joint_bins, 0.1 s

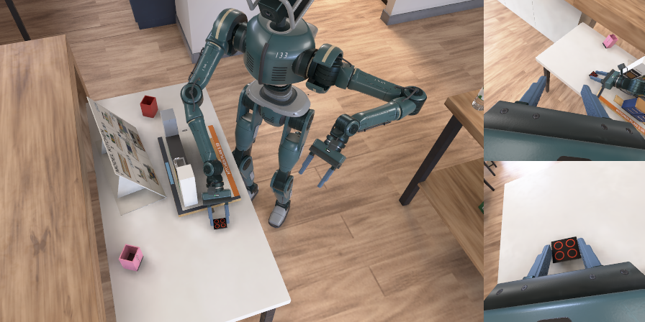R joints 66 0 -105 49 -138 17 46, 621 106 24, 58 51 -63, 66 -75 0, 51. L joints 107 99 -102 131 -109 50 29, 442 364 305, 75 -15 -65, -19 -98 1, 68. Torso joints 487. Base. Camera 1227 547 1411, -52 -30 -80, -52 85 2

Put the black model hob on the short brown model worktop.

135 133 129 142 123 136 136 95 128 128 128 128 128 129 128 158 127 128 128 128
